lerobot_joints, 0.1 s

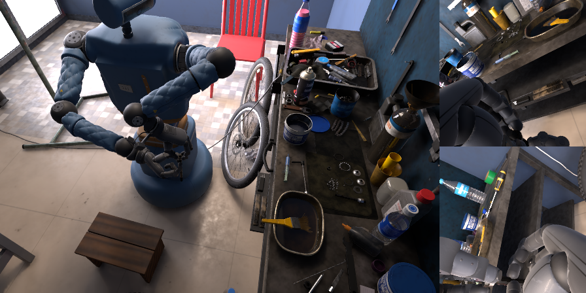R joints 84 -5 -92 71 -84 8 -92, 504 311 85, -42 90 4, 81 40 -44, 0, tips 17 36 107, 24 52 109, 6 45 63, -14 43 56. L joints 140 35 -128 103 107 -107 165, 507 305 128, 0 0 -100, 35 -94 0, 10, tips 17 -34 123, 25 -61 125, 6 -59 124, -14 -43 57. Torso joints 213. Camera 1057 563 876, -63 -13 -76, -20 98 0
{"right_j1.pos": 83.7, "right_j2.pos": -5.2, "right_j3.pos": -91.9, "right_j4.pos": 71.5, "right_j5.pos": -84.0, "right_j6.pos": 8.2, "right_j7.pos": -92.1, "right_grip.pos": 0, "right_thumb_x.pos": 17.4, "right_thumb_y.pos": 36.3, "right_thumb_z.pos": 107.4, "right_index_x.pos": 24.4, "right_index_y.pos": 52.3, "right_index_z.pos": 108.6, "right_middle_x.pos": 5.6, "right_middle_y.pos": 45.0, "right_middle_z.pos": 63.4, "right_ring_x.pos": -13.6, "right_ring_y.pos": 43.0, "right_ring_z.pos": 56.4, "left_j1.pos": 139.6, "left_j2.pos": 34.9, "left_j3.pos": -127.6, "left_j4.pos": 103.5, "left_j5.pos": 107.2, "left_j6.pos": -106.9, "left_j7.pos": 164.5, "left_grip.pos": 10, "left_thumb_x.pos": 17.0, "left_thumb_y.pos": -34.1, "left_thumb_z.pos": 123.3, "left_index_x.pos": 24.8, "left_index_y.pos": -61.3, "left_index_z.pos": 124.7, "left_middle_x.pos": 5.6, "left_middle_y.pos": -59.4, "left_middle_z.pos": 123.8, "left_ring_x.pos": -13.5, "left_ring_y.pos": -42.6, "left_ring_z.pos": 57.0, "t1.pos": 213.2}

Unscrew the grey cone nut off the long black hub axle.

{"right_j1.pos": 83.8, "right_j2.pos": -5.3, "right_j3.pos": -91.9, "right_j4.pos": 71.4, "right_j5.pos": -84.0, "right_j6.pos": 8.2, "right_j7.pos": -92.0, "right_grip.pos": 0, "right_thumb_x.pos": 23.4, "right_thumb_y.pos": 51.4, "right_thumb_z.pos": 101.4, "right_index_x.pos": 23.4, "right_index_y.pos": 33.3, "right_index_z.pos": 90.6, "right_middle_x.pos": 5.6, "right_middle_y.pos": 45.0, "right_middle_z.pos": 63.4, "right_ring_x.pos": -13.5, "right_ring_y.pos": 43.1, "right_ring_z.pos": 56.4, "left_j1.pos": 139.5, "left_j2.pos": 34.9, "left_j3.pos": -127.6, "left_j4.pos": 103.5, "left_j5.pos": 107.1, "left_j6.pos": -106.9, "left_j7.pos": 164.4, "left_grip.pos": 12, "left_thumb_x.pos": 17.0, "left_thumb_y.pos": -33.2, "left_thumb_z.pos": 123.3, "left_index_x.pos": 24.8, "left_index_y.pos": -62.4, "left_index_z.pos": 123.7, "left_middle_x.pos": 5.6, "left_middle_y.pos": -60.4, "left_middle_z.pos": 123.8, "left_ring_x.pos": -13.4, "left_ring_y.pos": -42.4, "left_ring_z.pos": 57.5, "t1.pos": 213.3}
